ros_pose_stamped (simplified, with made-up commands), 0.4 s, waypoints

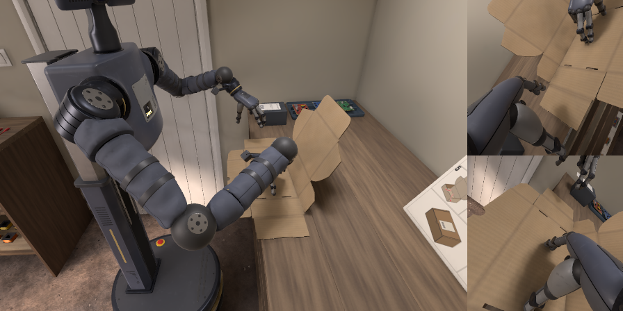R 495 -42 874, 1 3 -100, -1 100 3, 96, tips 16 -13 123, 23 105 125, 8 105 125, -10 40 66, -21 39 60. L 436 259 948, 9 0 -100, -85 52 -8, 96, tips 15 12 123, 24 -106 124, 6 -106 125, -10 -40 66, -21 -39 60. Base. Camera 398 -736 1439, -3 83 -55, 100 1 -5
right_pose: {position: {x: 0.4953, y: -0.0424, z: 0.8744}, orientation: {x: -0.004, y: 1.000, z: 0.017, w: 0.005}}
right_gripper: {position: 0.0960}
right_thumb: {thumb_x: 0.0158, thumb_y: -0.0133, thumb_z: 0.1225}
right_index: {index_x: 0.0234, index_y: 0.1046, index_z: 0.1247}
right_middle: {middle_x: 0.0076, middle_y: 0.1054, middle_z: 0.1247}
right_ring: {ring_x: -0.0100, ring_y: 0.0402, ring_z: 0.0662}
right_little: {little_x: -0.0215, little_y: 0.0386, little_z: 0.0600}
left_pose: {position: {x: 0.4359, y: 0.2594, z: 0.9483}, orientation: {x: -0.488, y: 0.872, z: -0.021, w: 0.042}}
left_gripper: {position: 0.0960}
left_thumb: {thumb_x: 0.0151, thumb_y: 0.0123, thumb_z: 0.1230}
left_index: {index_x: 0.0240, index_y: -0.1060, index_z: 0.1242}
left_middle: {middle_x: 0.0062, middle_y: -0.1058, middle_z: 0.1249}
left_ring: {ring_x: -0.0099, ring_y: -0.0403, ring_z: 0.0662}
left_little: {little_x: -0.0210, little_y: -0.0386, little_z: 0.0597}
base: {forward: 0.0000, left: 0.0000, turn_left: 0.000}

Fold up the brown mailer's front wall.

right_pose: {position: {x: 0.4975, y: -0.0428, z: 0.8583}, orientation: {x: -0.003, y: 1.000, z: 0.008, w: 0.003}}
right_thumb: {thumb_x: 0.0141, thumb_y: -0.0117, thumb_z: 0.1230}
right_index: {index_x: 0.0242, index_y: 0.1055, index_z: 0.1248}
right_middle: {middle_x: 0.0057, middle_y: 0.1068, middle_z: 0.1254}
right_ring: {ring_x: -0.0100, ring_y: 0.0403, ring_z: 0.0664}
right_little: {little_x: -0.0212, little_y: 0.0386, little_z: 0.0601}
left_pose: {position: {x: 0.4380, y: 0.2598, z: 0.9467}, orientation: {x: -0.488, y: 0.872, z: -0.018, w: 0.040}}
left_thumb: {thumb_x: 0.0151, thumb_y: 0.0120, thumb_z: 0.1231}
left_index: {index_x: 0.0240, index_y: -0.1059, index_z: 0.1245}
left_middle: {middle_x: 0.0060, middle_y: -0.1055, middle_z: 0.1249}
left_ring: {ring_x: -0.0101, ring_y: -0.0406, ring_z: 0.0664}
left_little: {little_x: -0.0211, little_y: -0.0390, little_z: 0.0598}
base: {forward: -0.0001, left: 0.0000, turn_left: 0.001}
